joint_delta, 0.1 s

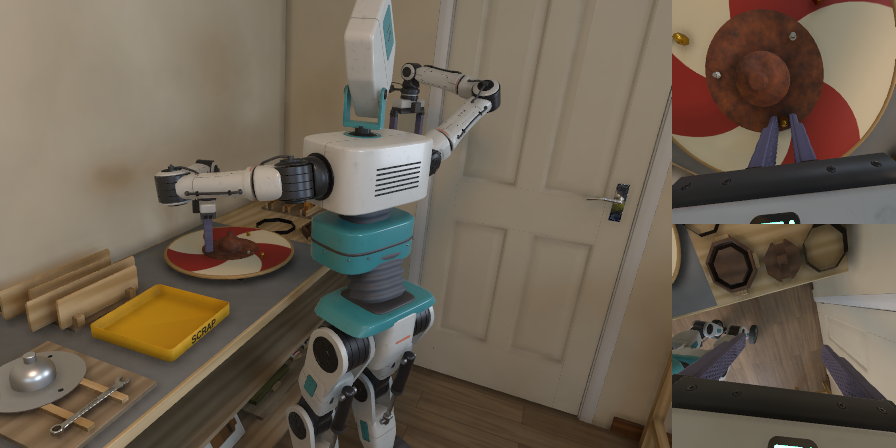R joints 16 126 -3 100 127 -98 6, 316 -478 359, 0 0 -100, 0 -100 0, 128. L joints 79 39 -87 84 -98 85 -69, 523 219 49, 0 0 -100, -91 42 0, 20. Torso joints 382. Base. Camera -810 904 684, 68 -64 -35, -67 -74 5

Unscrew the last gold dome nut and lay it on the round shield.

L506500492499506496210500 B500500500
